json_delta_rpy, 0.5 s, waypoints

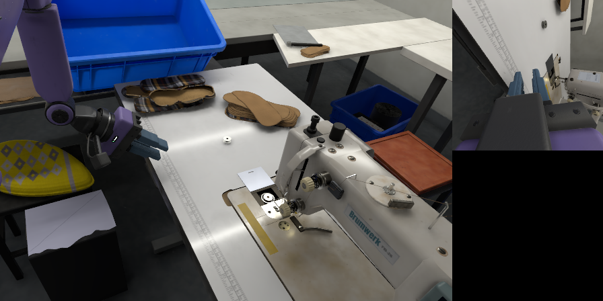R 456 -126 155, 47 -66 -59, 31 -50 81, 20. Camera -45 -399 644, 74 17 -65, 30 -95 10

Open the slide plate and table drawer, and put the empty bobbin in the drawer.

{"arm": {"position": {"x": -18.6, "y": 95.0, "z": -51.4}, "rotation": {"roll": -10.4, "pitch": -6.3, "yaw": 7.6}}}
